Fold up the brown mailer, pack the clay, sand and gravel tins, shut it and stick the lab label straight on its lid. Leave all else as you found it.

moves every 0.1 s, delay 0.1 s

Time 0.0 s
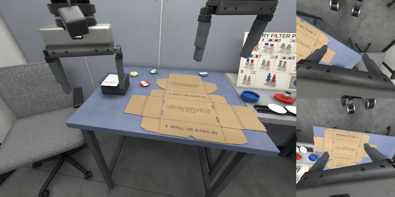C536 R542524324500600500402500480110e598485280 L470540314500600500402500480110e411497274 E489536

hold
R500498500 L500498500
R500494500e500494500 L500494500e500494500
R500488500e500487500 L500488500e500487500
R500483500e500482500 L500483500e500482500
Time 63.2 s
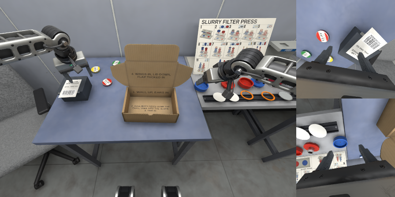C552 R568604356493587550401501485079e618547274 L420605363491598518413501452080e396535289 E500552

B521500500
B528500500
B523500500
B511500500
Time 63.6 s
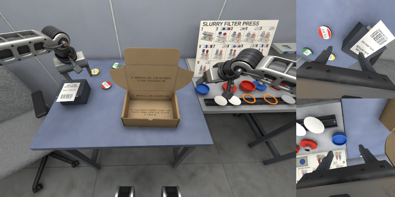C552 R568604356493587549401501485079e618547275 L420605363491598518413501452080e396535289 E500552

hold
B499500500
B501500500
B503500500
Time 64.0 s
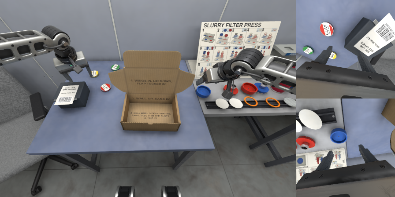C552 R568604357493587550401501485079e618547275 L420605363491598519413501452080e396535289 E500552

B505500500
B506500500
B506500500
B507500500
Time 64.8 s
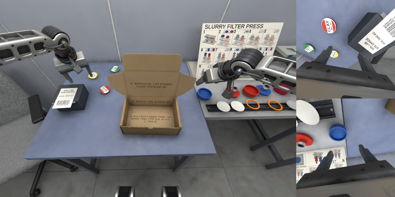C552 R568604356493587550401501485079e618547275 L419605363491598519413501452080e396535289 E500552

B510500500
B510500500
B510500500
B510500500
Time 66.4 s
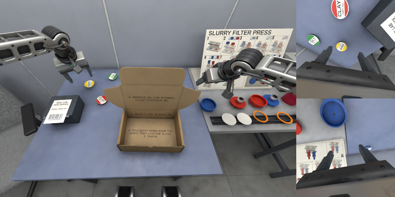C552 R568604356493587550401501485079e618547275 L419605363491598518413501452080e396535289 E500552

B506500500
B505500500
B505500500
B504500500
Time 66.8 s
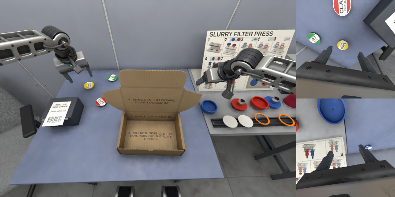C552 R568604356493587550401501485079e618547275 L420605363491598519413501452080e396535289 E500552

B503500500
hold
hold
hold
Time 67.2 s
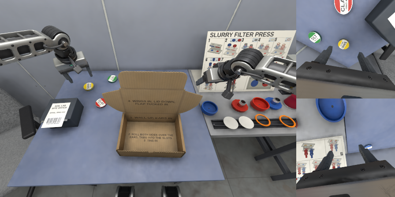C552 R568604356493587550401501485079e618547274 L419605363491598519413501452080e396535289 E500552

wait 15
R486500513501499500500 L500506503
R471501525502497501500 L500512505
R462503527502497501500 L499515507
R461505524502497500500 L499515507
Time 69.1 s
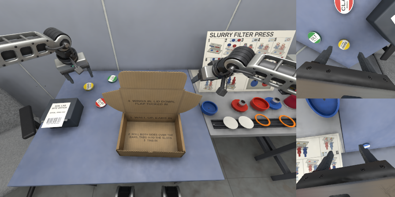C552 R562604362491586551401500483079e614549280 L419607364491598519413501452080e397536290 E500552

R462508523503497500500 L500513506
R465512525503497501500 L500514506500500501500
R468514528502497501500 L500514507
R471515531502497501500 L500513506
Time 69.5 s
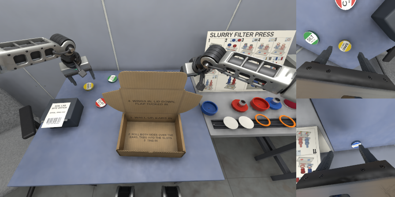C552 R544608374488584553402500478079e597555293 L419614367490598518413500452080e401540293 E500552

R473514533 L499508503
R475515531501499500500
R481516521
R489517509 L500500500
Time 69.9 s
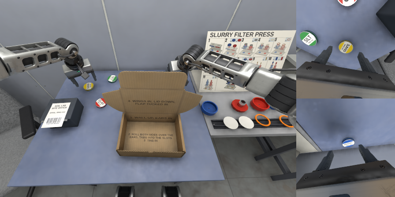C552 R532615387486583554403500475079e581557300 L419617369490598518413500452080e403542293 E500552

R496511502
hold
hold
hold
hold
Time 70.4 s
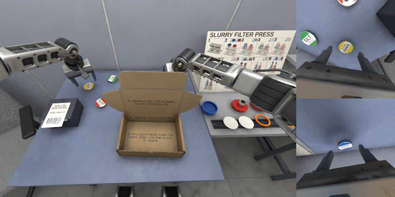C552 R531619388486583554403500475079e579558300 L419617369490598518413500451080e403542293 E500552

hold
R501499500 L500499499
hold
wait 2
R499509505500500500495 L498511502500500500495
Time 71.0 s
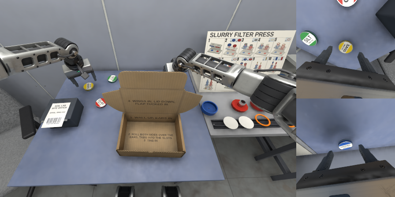C552 R531618388486583554403500476079e579558300 L419617368490598518413500452080e402541293 E500552

R499518510 L497522503
R498523513 L498527504
R497520513 L498523505
R498512508 L499514503
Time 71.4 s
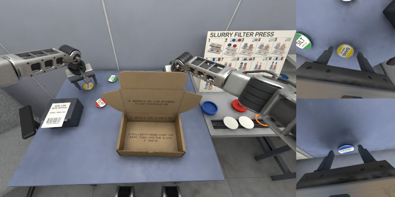C552 R530627393486583554403500475074e569561302 L418627370490598518413500452075e407547295 E500552

hold
hold
R500500500500500500494 L500499500500500500494
R500500500
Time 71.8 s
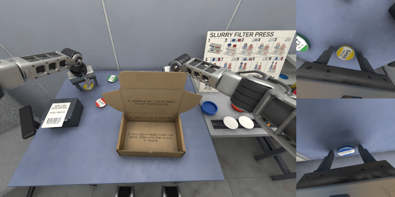C552 R530628394486583554403500475074e567561302 L418628370490598518413500452075e407547295 E500552

hold
hold
hold
R500500500500500500469 L500500500500500500468
hold
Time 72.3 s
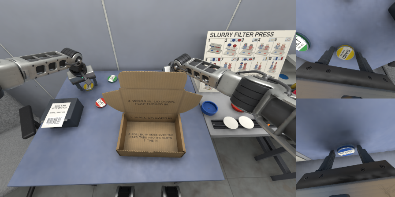C552 R530628394486583554403500475068e568561302 L418628370490598518413500451069e407547295 E500552

hold
hold
R500497500 L500497500
R500491500 L500492500
R502481495500501500500 L500481500
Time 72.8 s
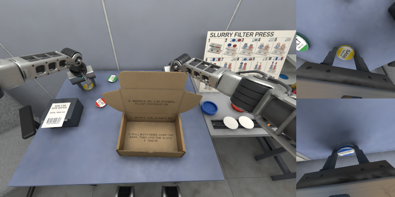C552 R530627394486583554403500475053e569560302 L418627370490598518413500452054e407547295 E500552

R507470487 L500470499
R514466478499502500500 L501462498500501500500
R520472470498502500500 L503461496
R524479466498502500500 L506464493500504500500
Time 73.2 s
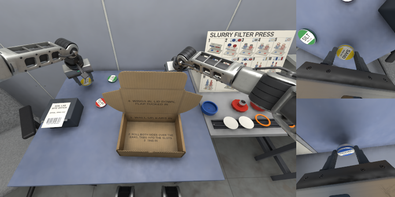C552 R533616388487583554403500477053e580557301 L418616370490598519412500452054e403541294 E500552

R525482465498502499500 L510467487500508500500
R527484466498502499500 L513473480500510500500
R531484469498502500500 L515483472499511500500
R536487473498502500500 L517492468499511500500
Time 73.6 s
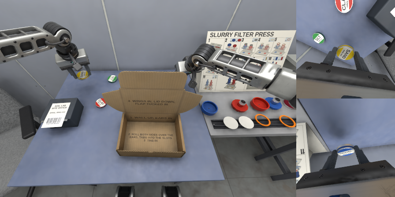C552 R544608374490584553402500480053e598553293 L422602364492598520408500461054e396534289 E500552

R539490478498501500500 L518498466500511500500
R541493479498501500500 L518499465500511500500
R540495476498502500500 L517500465499511499500
R530498480 L513500473499508499500
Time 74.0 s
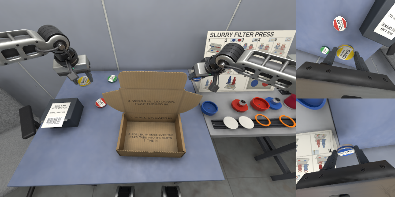C552 R560603364491586551402500483053e612548282 L430599350495598521403500477054e389533282 E500552

R514499490499501500500 L506500487500504500500
hold
R500500501
hold
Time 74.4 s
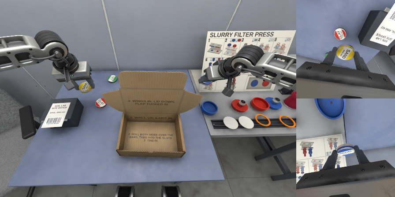C552 R568602358492587549401500484053e618546275 L433599343497598521401500484054e387533279 E500552

L501500500 B496500500
B484500500
B469500500
B455500500
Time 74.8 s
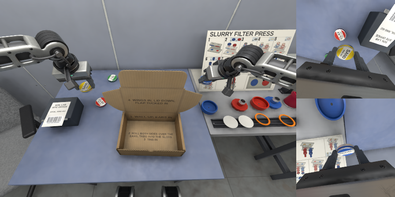C552 R568603358492587549401500484053e617546273 L433600343497598520401500484054e387533276 E500552

B447500501
B446500501
B453500500
B464500500
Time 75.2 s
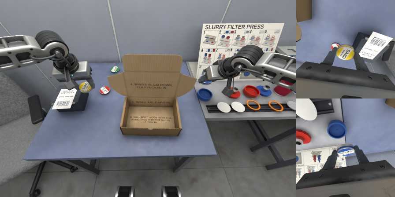C552 R568602358492587549401500484053e618546276 L433599343497598521401500484054e387533280 E500552

B479500500
L500501501499500500500
hold
hold
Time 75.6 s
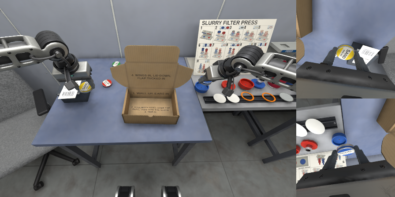C552 R568602359492586550401500484053e618546276 L433599343497598521401500484054e387533280 E500552

hold
hold
hold
hold
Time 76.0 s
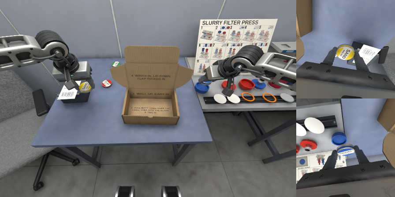C552 R568603358492587549401500484053e618546276 L433599343497598520401500484054e387533280 E500552

L521501493500502500500
L542502486500504500500
L552503484500505500500
L551503485500505500500
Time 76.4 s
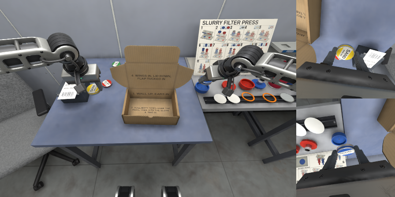C552 R568603358492587549401500484053e617546276 L448600339498598521401500489054e392534285 E500552

L551502488500505500500
R499500498 L552500492500505499500
R495499489499502500500 L553498496500505499500
R491499479499503500500 L552498498500505500500
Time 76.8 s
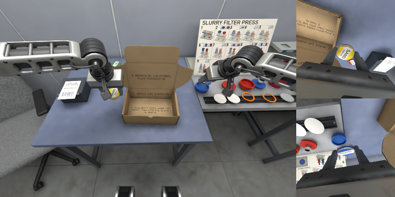C552 R567602356492587549401500485053e618546275 L470600335499598521400500496054e405536296 E500552

R488498474499504500500 L552501499500504500500
R488499474498504500500 L549507500500504500500e542503519
R488499474498504500500 L535523504
R488499474498504500500 L520539508
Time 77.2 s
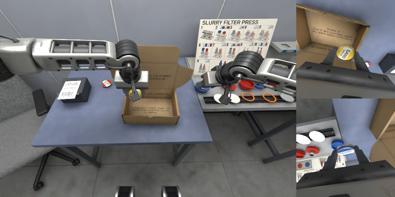C552 R563602347495588548400500490053e619546273 L489603336500598521400500502054e419537303 E500552

R486498475498504500500 L508549510
R484498476498504500500 L502549510
R482499478498503500500 L499540508
R480499480498503499500 L498527505
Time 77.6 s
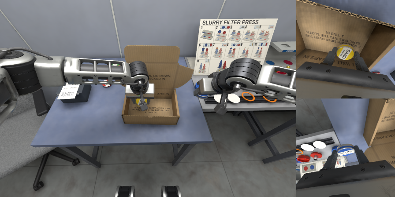C552 R556601335498589545400499497053e619547273 L493624340500598520400500502054e428548304 E500552

R478498482499504499500 L498513503
R478497484499504500500 L499504501500500500512
R486499491
hold
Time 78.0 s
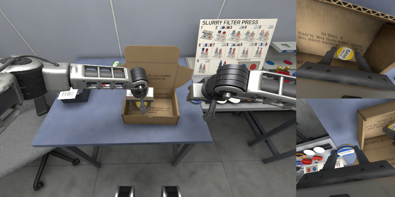C552 R548600328501590544400500502053e614550278 L492627341500598521400500502066e429550304 E500552

hold
R500499500
hold
hold
R500500500
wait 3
L500481498
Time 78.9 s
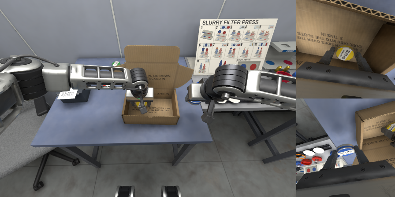C552 R547600328501590544400500502053e614550278 L492627341500598521400500502066e429550304 E500552

R497500500 L500462496
R481499499 L500451492
R464499499 L497450487
R455499500 L484456486
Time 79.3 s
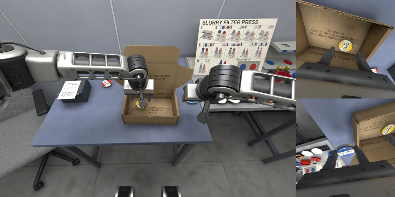C552 R540600328501590544400500502053e608553284 L492608337500598521400500502066e424540304 E500552

R455499500 L469467486
R455499500 L457482488
R456501501 L449494490
R461510505 L446499491500499500500
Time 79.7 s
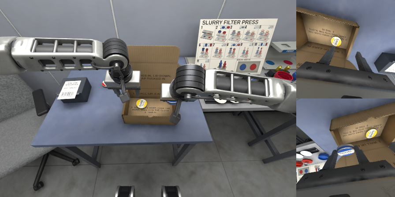C552 R520600328501590544400500502053e591557295 L475599332500598521400500502066e407535297 E500552

R469521510 L446499491500498500500
R483532514 L446499491500497500500
R494538518 L446500492499496500514
R500540520 L446500492499496501500
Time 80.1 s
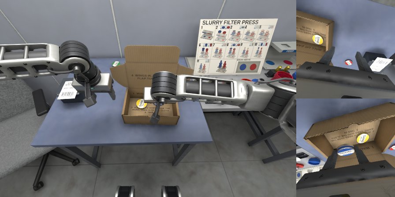C552 R511613334501590544400500502053e582562297 L451599328500598521400500498066e389533282 E500552

R501539519 L447499492500497501500
R501532515 L447499495500497500500
R501524510 L450499502500496500500
R501513506 L465500523500496500500
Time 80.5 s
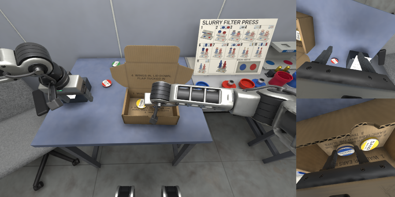C552 R511626341501590545400500502053e579566296 L428598326499598521400500493080e378532265 E500552

R501506501499500500512 L483500542500496500500e510496520
L496500554500496501500e519497535
R501503500 L501499556500496501500
L503499554500497500500
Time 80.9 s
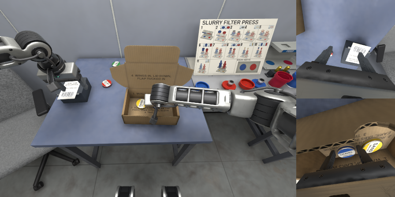C552 R512628341501590544400500502065e579567296 L424598346497598520401500487080e385531277 E500552

L505500553500497500500
L518503547500496500500
L532505539501496500500
L541512527501497501500
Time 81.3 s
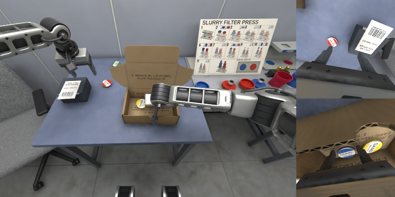C552 R512628341501590544400500502065e579567296 L431599366497598520402501482080e400534292 E500552

L542521518501497501500
L529536512500496500500
L513543510500496500500
L503531505
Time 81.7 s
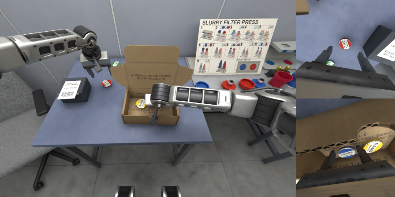C552 R512628341501590544400500502065e579567296 L443613373495598519403500476080e413541300 E500552

hold
L500500500501500500500
hold
hold
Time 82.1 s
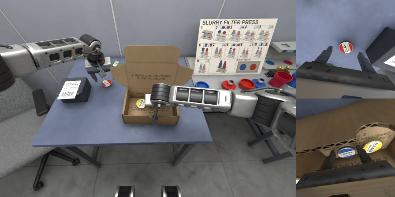C552 R512628341501590544400500502065e579567296 L443616373495598520403500476080e414542300 E500552

hold
R500485498 L498513504500500500495
R500470495 L497526507
R500461490498500500500 L498530507
R501459483495500500500e505488504 L499524506500500500494
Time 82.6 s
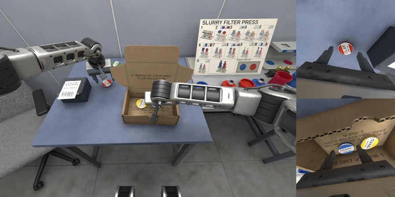C552 R512621340501590544400500502065e580564297 L442621375495598520403500476075e417545301 E500552

R504458480495500500500 L500514503
R509461479495500500500 L500505500501500500469
R523470483494501500500 L500500500
R536481486494501500500 L500499500500500500500
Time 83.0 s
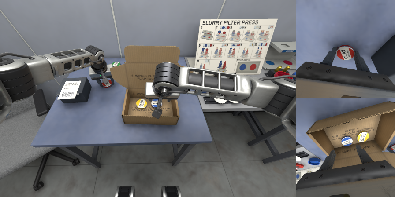C552 R514604332500593538400500501065e584559298 L442628376495598520403500476054e422550302 E500552

R544489490494500500500 L500494501
R547494492494500500500 L500486500
R547496493495500500500 L500473500
R547496493495500500500 L500465500
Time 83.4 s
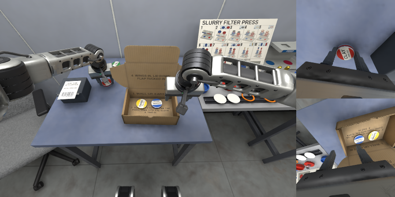C552 R534598327500596529400500502065e604552288 L442624376495598520403500476054e419546301 E500552

R547496493494500500500 L500474500
R547496493494500500500
R547496493495500500500 L500500500
R544496493495500499500
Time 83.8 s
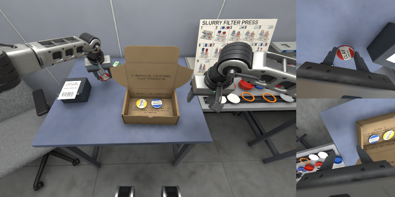C552 R554596324500598521400499502065e618546275 L442616376495598520403500476054e417543301 E500552

R527497496
R509499499
hold
hold
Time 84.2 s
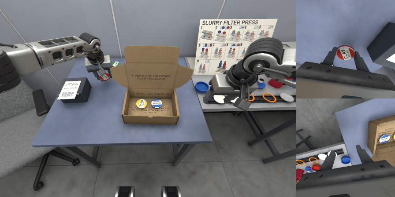C552 R564595322500598518400500502065e622543270 L442616376495598520403500476054e417543301 E500552

hold
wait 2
R500500501
hold
hold
